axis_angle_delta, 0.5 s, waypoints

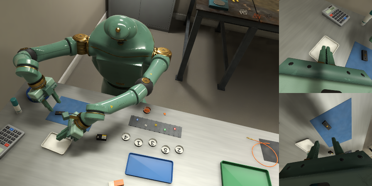R 644 -222 97, 4 36 -93, -95 31 8, 42. L 775 -152 56, 28 -70 -66, -96 -27 -11, 2. Camera 1233 167 908, -68 -2 -73, -14 99 10

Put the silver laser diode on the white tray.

right position: 0.0 -0.1 -0.1
left position: 0.0 0.0 -3.2; gripper: 0.0
